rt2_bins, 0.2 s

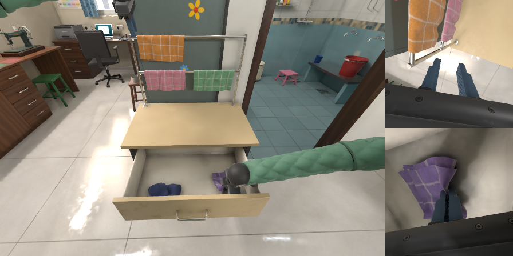R 561 -174 647, 32 1 -95, -95 -3 -32, 3. L 956 261 1253, 36 1 -93, -93 -3 -36, 30. Base. Head 0 39. Camera 149 0 1362, 77 0 -64, 0 -100 0

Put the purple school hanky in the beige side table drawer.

0 128 128 128 128 134 128 225 128 128 128 128 128 128 185 128 128 128 128 128
